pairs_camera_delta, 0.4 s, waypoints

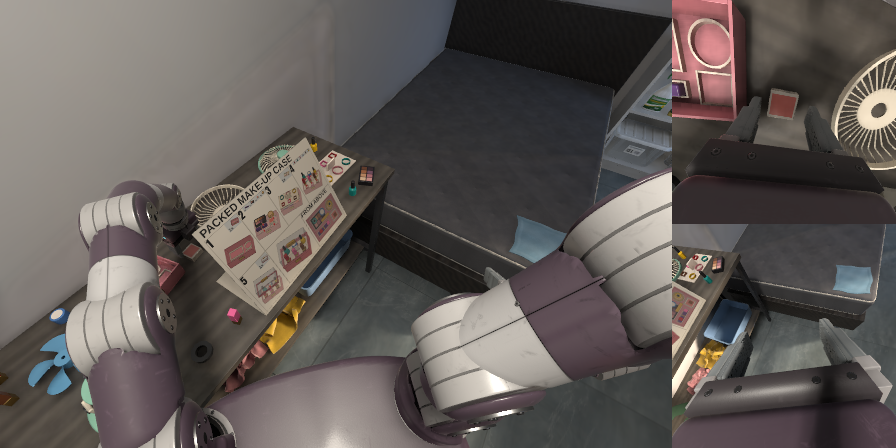R 357 109 587, 11 -19 98, 99 11 -9, 94. L -445 59 889, -16 55 82, 42 -71 56, 62. Base. Head -12 51. Camera 789, 0 -62 -78

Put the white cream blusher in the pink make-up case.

R: position x=+0 y=+0 z=+0 | L: position x=+0 y=+22 z=+25 rotation rx=-0.2 ry=+0.8 rz=+0.6 | base forward=+0 left=+0 turn_left=+0.0
